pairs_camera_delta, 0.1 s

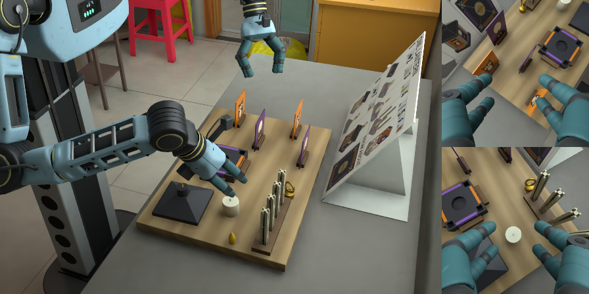R 11 62 975, 46 44 77, 60 48 -64, 49, tips 19 -33 131, 19 33 131, -19 32 131, -19 -32 131. L 107 -197 1209, 15 98 15, -97 17 -17, 60, tips 19 38 131, 19 -38 131, -19 -38 131, -19 38 131. Base. Camera 798, -3 -78 -62

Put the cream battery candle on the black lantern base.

R: position x=+11 y=+14 z=+29 rotation rx=-2.0 ry=-2.8 rz=+1.1 grip=+1 thumb thumb_x=+0 thumb_y=+0 thumb_z=+0 index index_x=+0 index_y=+0 index_z=+0 middle middle_x=+0 middle_y=+0 middle_z=+0 ring ring_x=+0 ring_y=+0 ring_z=+0 | L: position x=+0 y=+0 z=+0 rotation rx=+0.0 ry=+0.0 rz=+0.1 grip=+1 thumb thumb_x=+0 thumb_y=+0 thumb_z=+0 index index_x=+0 index_y=-1 index_z=+0 middle middle_x=+0 middle_y=-1 middle_z=+0 ring ring_x=+0 ring_y=+1 ring_z=+0 | base forward=+0 left=+0 turn_left=+0.0
